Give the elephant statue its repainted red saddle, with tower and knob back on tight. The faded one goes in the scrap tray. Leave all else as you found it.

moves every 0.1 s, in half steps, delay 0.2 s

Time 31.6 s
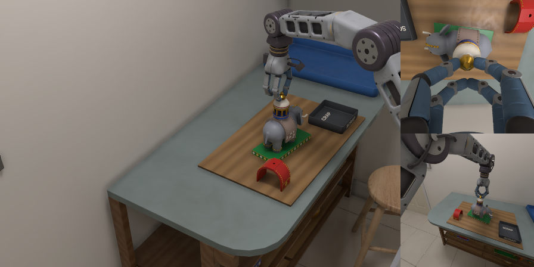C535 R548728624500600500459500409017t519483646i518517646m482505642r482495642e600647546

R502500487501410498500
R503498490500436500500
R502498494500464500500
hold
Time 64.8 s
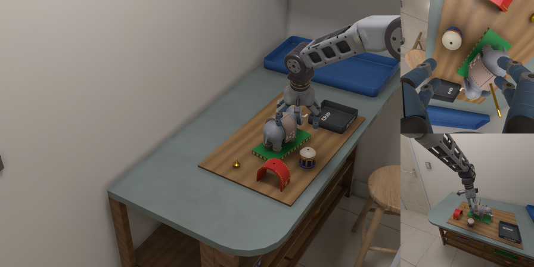C535 R559737603508597524404501529102t518441647i518559647m482559647r482441647e609631523

R435494537521550488500
R440506537521548488500
R459522534514538491500
R481528526510526493500
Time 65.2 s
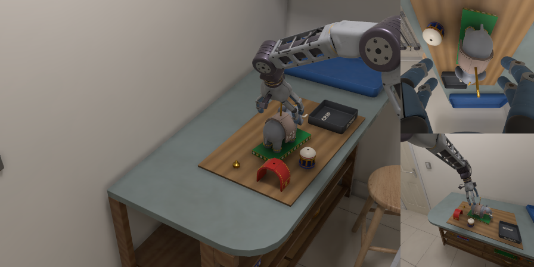C535 R546735611526591532422501562107t518438647i518561647m482561647r482439647e594641530

R496520515505514496500
hold
hold
hold
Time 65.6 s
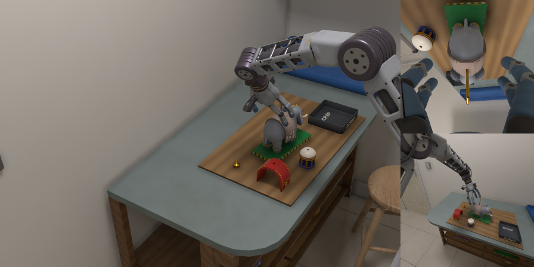C535 R544739614534588533430500571108t518438647i518561647m482561647r482439647e588646534

R508526509500498500500
R518552519
R525572526
R527574528
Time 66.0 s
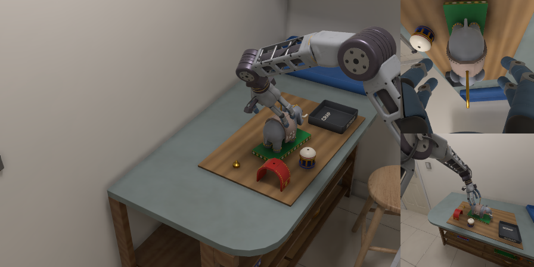C535 R546744616533588533429500571108t518438647i518561647m482561647r482439647e588648536

R522562524
R518542516
R510520507
hold
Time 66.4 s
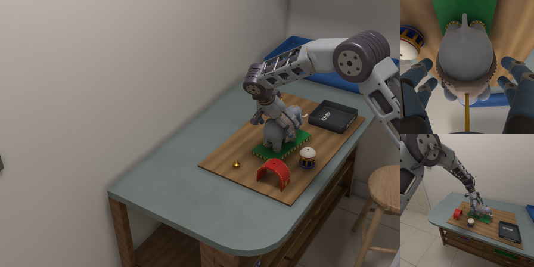C535 R551757621533588533429500571108t518438647i518561647m482561647r482439647e587652541

hold
Rt500503500i500499500m500499500r500501500
Rt500506500i500496500m500496500r500505500
R498500499t500509500i500492500m500493500r500508500
Rt500511500i500490500m500490500r500510500
Ri500489500m500489500r500511500
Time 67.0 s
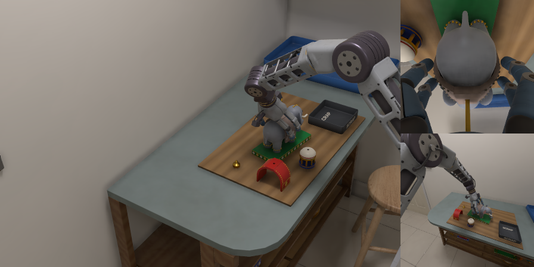C535 R552758621533588533429500571101t518442647i518559647m482559647r482441647e587652542

Rt500503500i500496500m500490500r500505500
Rt500494500i500499500m500501500r500501500
Rt500500501i500491500m500493500r500508500
Rt500508501i500483500m500485500r500517500
